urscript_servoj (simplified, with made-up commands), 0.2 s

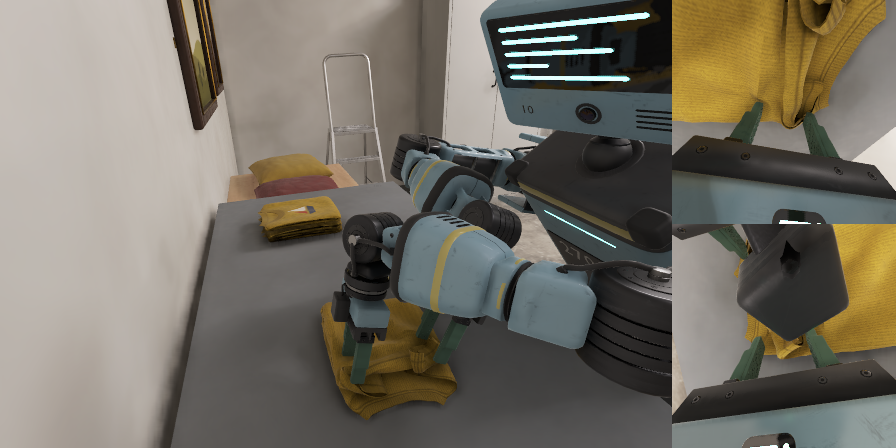R joints 140 2 -96 98 -104 79 100, 513 95 47, 44 11 -89, 1 -99 -12, 57. L joints 136 17 -95 75 85 -89 -123, 646 96 41, 22 11 -97, 1 99 12, 57. Torso joints 251. Base. Camera 735 545 483, -15 -90 -41, -98 19 -6
right: servoj([2.4465, 0.0363, -1.6754, 1.7129, -1.8225, 1.3840, 1.7386])
right: rq_move(122)
left: servoj([2.3670, 0.2907, -1.6565, 1.3160, 1.4814, -1.5505, -2.1460])
left: rq_move(122)
set_torso([0.251])
set_base([0.000, 0.000, 0.0000])

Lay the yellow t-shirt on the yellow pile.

right: servoj([2.4402, 0.0328, -1.6711, 1.7095, -1.8319, 1.3719, 1.7471])
left: servoj([2.3702, 0.2869, -1.6639, 1.3050, 1.4798, -1.5690, -2.1535])
left: rq_move(127)
